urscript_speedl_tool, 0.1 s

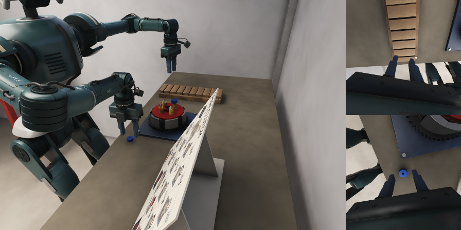R -179 493 687, 0 100 -1, 96 0 -28, 46. L -18 394 1094, 0 100 0, -56 0 -83, 30. Base. Camera 531, -2 52 85, 100 3 0

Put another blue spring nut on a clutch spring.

speedl(in_tool([0.005, -0.001, 0.060, 0.00, 0.00, 0.00]), a=5) # right
rq_move(149) # right
speedl(in_tool([0.000, 0.000, 0.000, 0.00, 0.00, 0.00]), a=5) # left
rq_move(186) # left
set_base([0.000, 0.000, 0.00])
